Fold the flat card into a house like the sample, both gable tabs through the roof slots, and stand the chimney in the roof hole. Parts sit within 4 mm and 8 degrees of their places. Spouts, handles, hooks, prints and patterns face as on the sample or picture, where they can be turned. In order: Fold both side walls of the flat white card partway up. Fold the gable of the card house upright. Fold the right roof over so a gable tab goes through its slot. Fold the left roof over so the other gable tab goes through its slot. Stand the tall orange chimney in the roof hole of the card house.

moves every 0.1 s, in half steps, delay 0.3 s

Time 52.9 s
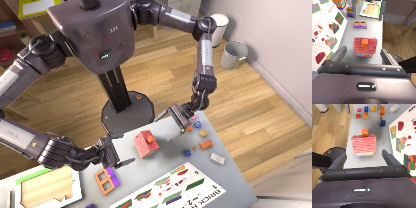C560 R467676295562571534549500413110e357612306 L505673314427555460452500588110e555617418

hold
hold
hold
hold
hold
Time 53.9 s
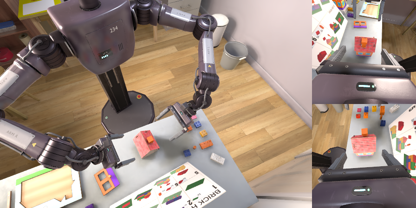C560 R467676295562571535549500413110e357612306 L507672315426555460452500588110e556616419

done
